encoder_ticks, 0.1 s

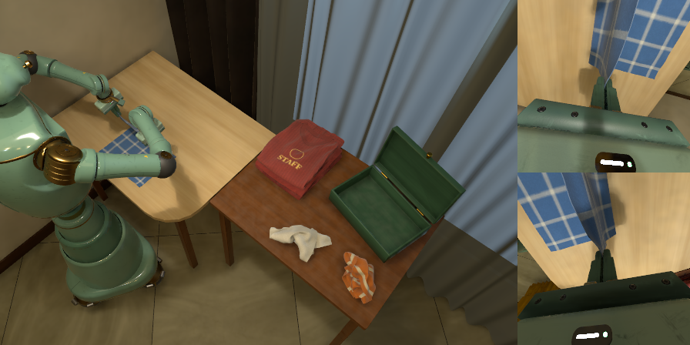R joints 60 29 -87 100 80 -96 13, 423 -105 160, 16 0 -99, 99 -1 16, 2. L joints 57 37 -83 104 80 -95 8, 416 156 159, 15 1 -99, -99 0 -15, 2. Torso joints 468. Base. Camera -114 -1121 1615, 41 34 -84, 66 -75 2
2732,2379,1060,3185,2959,960,2191,2,2696,2472,1101,3236,2954,963,2135,2,468,0,0,2048

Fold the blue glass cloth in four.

2688,2384,1042,3200,2884,992,2208,1,2649,2479,1085,3253,2873,999,2150,0,468,0,0,2048
